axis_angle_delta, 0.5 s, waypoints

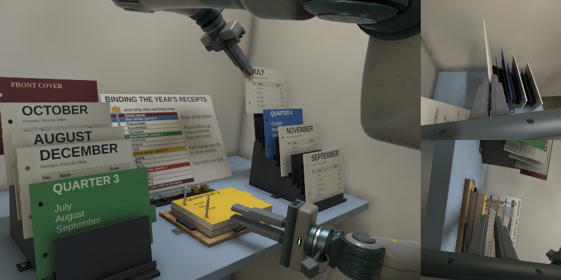R 383 87 61, 93 37 0, 0 0 100, 14. L 699 -163 366, -5 -75 -65, -96 -15 24, 4. Base. Camera -177 580 383, 80 -57 -21, -56 -82 10

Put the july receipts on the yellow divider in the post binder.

right position: -1.7 0.6 9.2; rotation: 0.14 -0.99 0.01 31.2
left position: -3.1 19.3 1.0; rotation: -0.46 0.87 -0.16 1.6; gripper: 0.0
base: 0.0 0.0 0.0
